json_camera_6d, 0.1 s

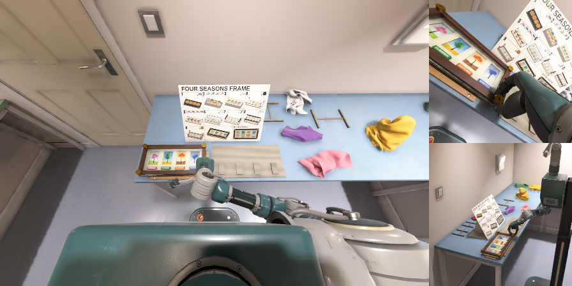R -56 133 675, 0 46 89, -7 -88 46, 19, tips 14 30 125, 24 62 125, 6 65 125, -10 43 56, -22 42 51. Base. Head 0 62. Camera 1496, 0 -47 -88
{"arm": {"position": [-0.056, 0.133, 0.675], "rotation": [-0.997, 0.065, -0.036, -0.074, -0.885, 0.460], "gripper": 0.019, "thumb": [0.014, 0.030, 0.125], "index": [0.024, 0.062, 0.125], "middle": [0.006, 0.065, 0.125], "ring": [-0.010, 0.043, 0.056], "little": [-0.022, 0.042, 0.051]}, "base": [0.000, 0.000, 0.000], "head": [0.001, 1.081]}

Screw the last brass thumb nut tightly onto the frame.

{"arm": {"position": [-0.056, 0.133, 0.676], "rotation": [-0.938, 0.305, -0.164, -0.347, -0.832, 0.432], "gripper": 0.022, "thumb": [0.014, 0.028, 0.125], "index": [0.024, 0.064, 0.126], "middle": [0.006, 0.067, 0.125], "ring": [-0.010, 0.043, 0.055], "little": [-0.021, 0.042, 0.051]}, "base": [0.000, 0.000, 0.000], "head": [0.000, 1.081]}
